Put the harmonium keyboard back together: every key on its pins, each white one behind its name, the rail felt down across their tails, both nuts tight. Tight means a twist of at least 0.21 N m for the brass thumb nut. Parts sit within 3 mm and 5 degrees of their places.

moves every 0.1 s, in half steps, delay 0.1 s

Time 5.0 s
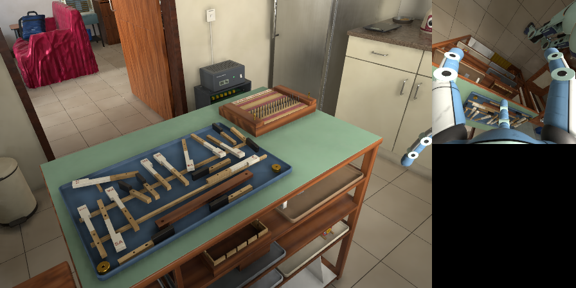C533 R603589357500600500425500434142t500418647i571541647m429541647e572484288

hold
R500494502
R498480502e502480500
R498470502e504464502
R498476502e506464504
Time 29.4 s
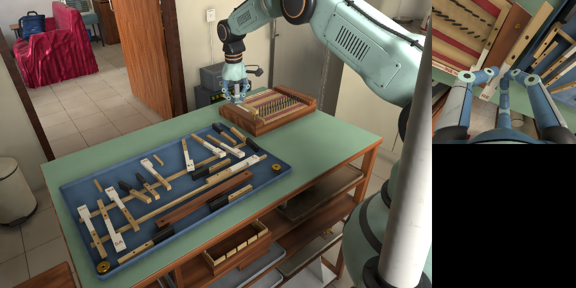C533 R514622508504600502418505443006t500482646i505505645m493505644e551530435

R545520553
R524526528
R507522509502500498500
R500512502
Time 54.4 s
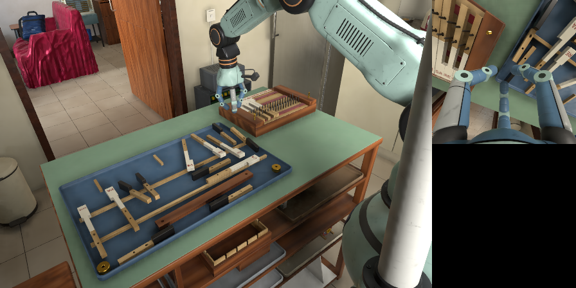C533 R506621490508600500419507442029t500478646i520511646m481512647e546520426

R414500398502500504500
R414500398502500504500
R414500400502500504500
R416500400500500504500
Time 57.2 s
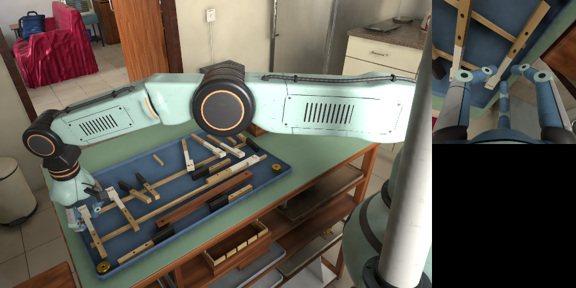C533 R412636381495600508418500442029t500478646i519511646m481512647e500557369

R498516502
R498514502
R500514502
R504508502
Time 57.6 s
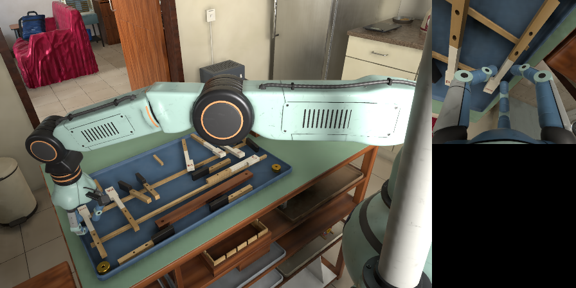C533 R411640381495600507419500442029t500478646i519511646m481512647e500561369

R508502505
R509498509
R510500507
R506502502
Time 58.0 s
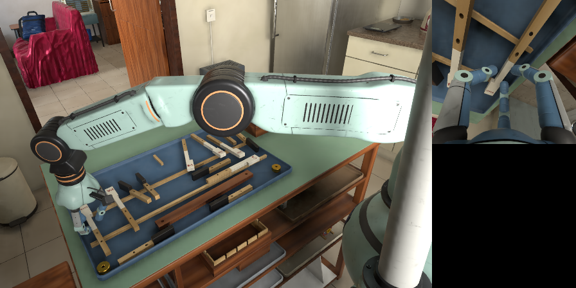C533 R413641383494600508419500442029t500478646i519511646m481512647e500557370

R500504500
R498504500
R498506500
hold
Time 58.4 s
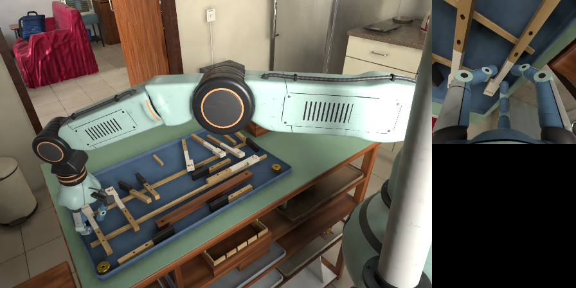C533 R413641383494600507419500442029t500478646i519511646m481512647e501556371

hold
hold
Rt500505500i496498500m504497500
hold
Ri496498500m504497500
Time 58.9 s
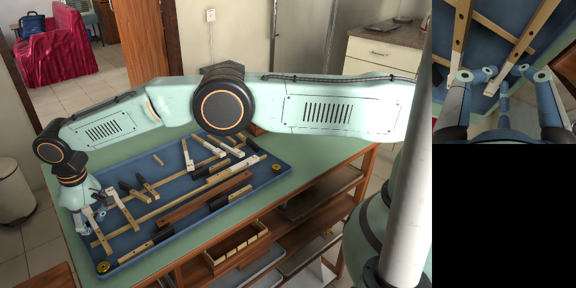C533 R413642383494600507419500442025t500480646i518510647m482511647e500557371

Rt500505500i496497500m504497500
Rt500501500i496497500m505497500
Rt500499500i496497500m505497500
Ri500500499m506496499
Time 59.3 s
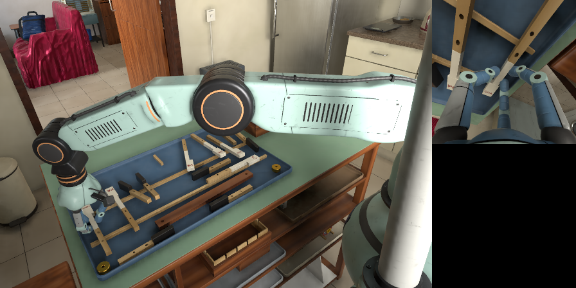C533 R413642383494600507419500442018t500483647i514508647m486509647e500557371

Rm506496499
Rt500502499i499499499m502498499
Rt500508497i492495497m506496496
Rt500513494i485491493m511492492
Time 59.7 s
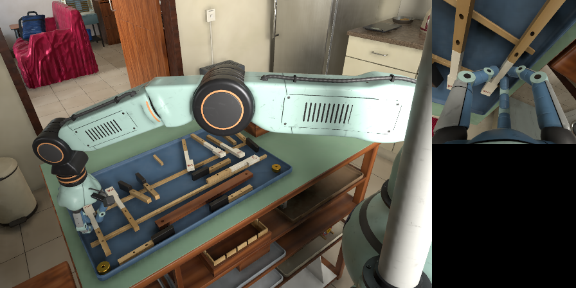C533 R413642383494600507419500442015t500481647i513508646m490507647e500557371

Rt500516492i483490490m515489489
R500490500t500515493m514490490
R500474500
R506452504
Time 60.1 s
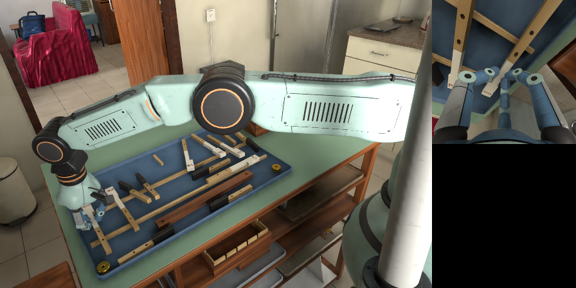C533 R413640383494600508419500442007t500483646i506506644m495506644e501557371

R513428515m512490491
R530422538
R552432566500500498500
R571452585
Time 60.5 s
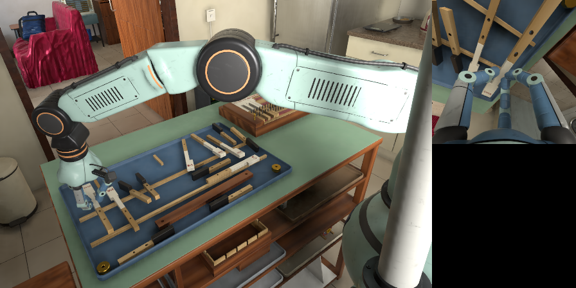C533 R418626388494600508419500442007t500483646i506506644m495506644e503543373

R578476593
R582492600
R582498598
R582498600502500496500
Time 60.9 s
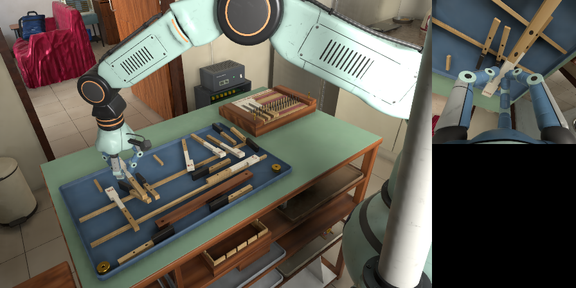C533 R435622409495600507419500442007t500483646i506506644m495506644e513523384

R582500598
R582500598
R580500597
R580500599502502498500
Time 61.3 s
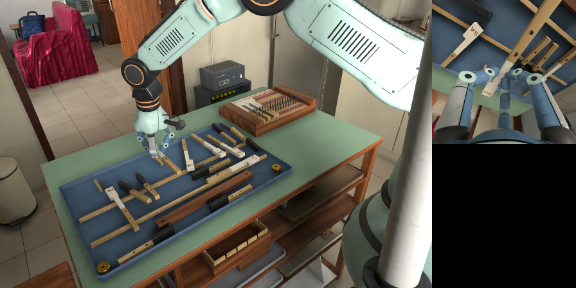C533 R453621430496600508419501442007t500483646i506506644m495506644e523515394

R582500600
R582500600
R582498598502500496500
R584498600
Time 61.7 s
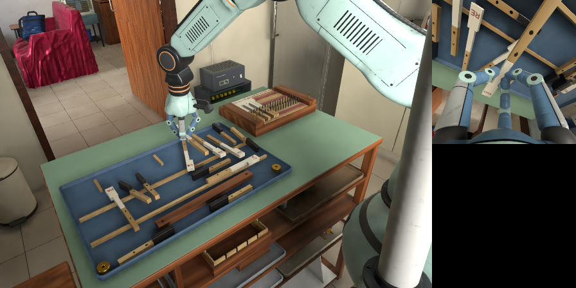C533 R471622451496600509418502442007t500483646i506506644m495506644e532511404

R580500597
R582500600
R582500598502502498500
R580500597
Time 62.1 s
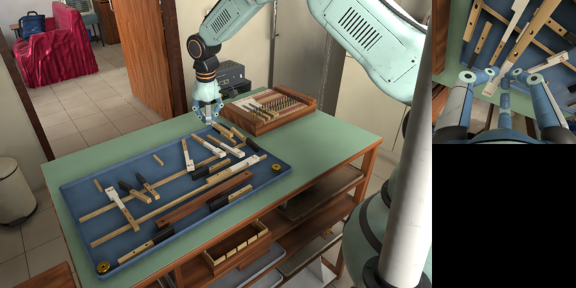C533 R489621472498600509419503442007t500483646i506506644m495506644e540511414

R580500597
R582500600502500498500
R582500598502500496500
R582500600
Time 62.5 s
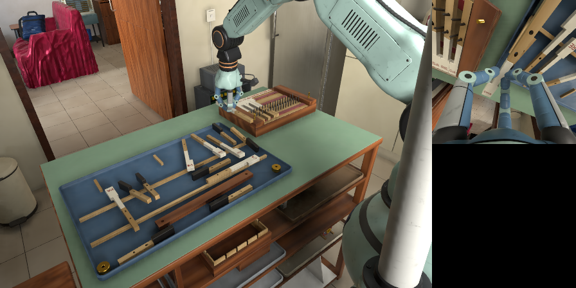C533 R507621494499599510418505443007t500483646i506506644m495506644e549515424

R580500597
R582500598
R584502600
R576506591502502498500
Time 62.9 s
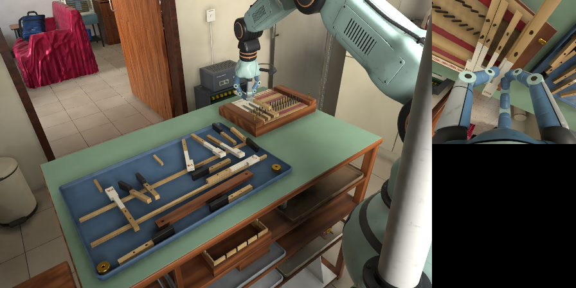C533 R525621515500599510418506443007t500483646i506506644m495506644e557523434

R565512578
R548520559
R526528532
R509524511
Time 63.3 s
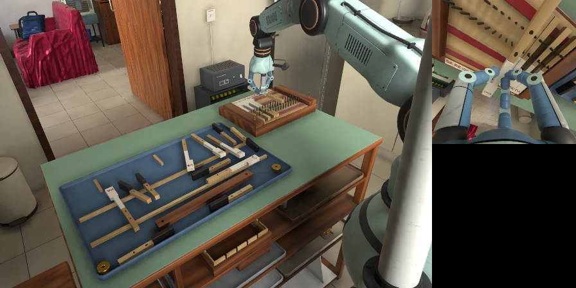C533 R538625530500599510418506443007t500483646i506506644m495506644e564537444

hold
hold
hold
hold
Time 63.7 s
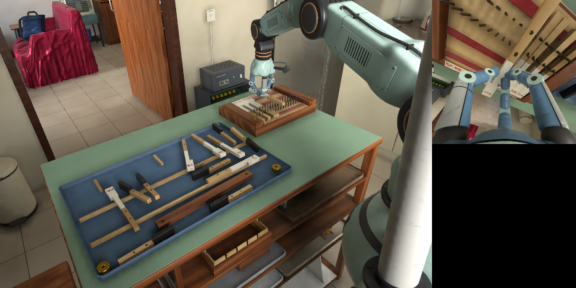C533 R538627531500599511418507443007t500483646i506506644m495506644e564540445

R500506500500504500500
R500512500500506500500
R500518500
R500518502498502500500
R500522502496502498500
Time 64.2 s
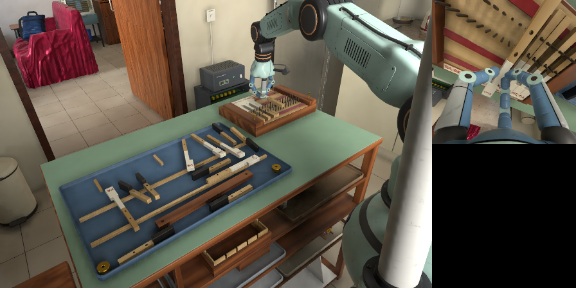C533 R538629531501599511416507446007t500483646i506506644m495506644e564541445

R500524502494500496500
R498516500496496496500
R496506498498494500500
hold
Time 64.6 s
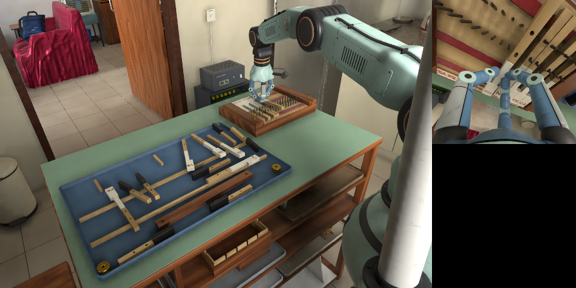C533 R538633531503600508417507445007t500483646i506506644m495506644e563548446

hold
hold
Rt500507497i494495496m506495496
R500498500t500499500i499500500m501500500
Rt500498500i502501500m498501500
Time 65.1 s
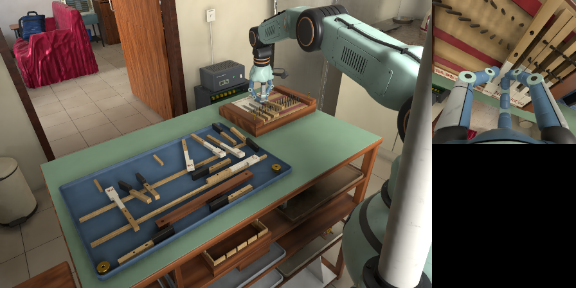C533 R538633530502600507418506444007t500483646i506506644m495506644e563548446

R500494500t500496500i504502500m496502500
R500480500t500492499i510505500m489506500
R496466496t500491499i511505501m488505501
R480454475t500497500i510504502m489504502
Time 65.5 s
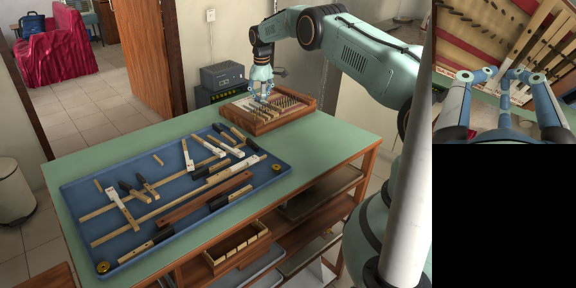C533 R538631530502600507418506444016t500478647i510508644m490508645e563547446

R459452451i507502502
R441464426m496501501
R428480409498500500500
R422492403
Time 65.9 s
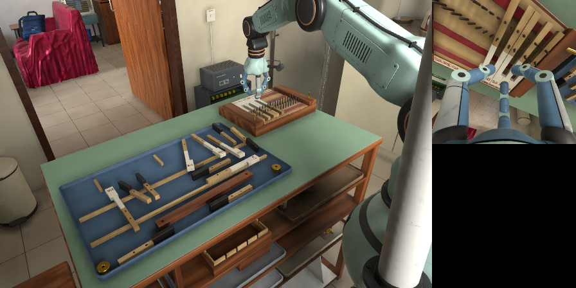C533 R530623521502600508418506444033t500474647i520512646m480512646e560532440

R420498403498498500500
R422500405496498500500
R422500405
R422500405
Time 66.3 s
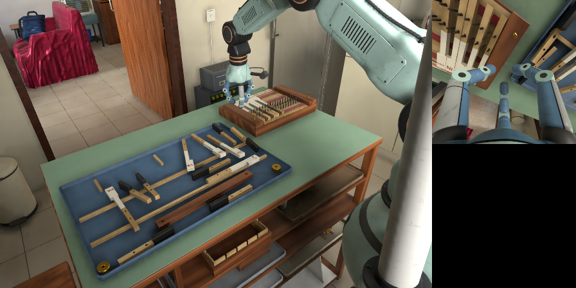C533 R513622500502600507418506443034t500475647i521512646m479513647e551520429

R422500403498498502500
R420500403
R420500403496498502500
R422498405
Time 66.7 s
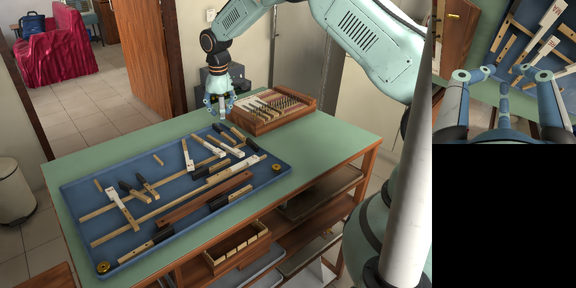C533 R496622479502600506419505442034t500475647i521512646m479513647e543514419

R422500403
R422500403
R422502403496498502500
R422502403
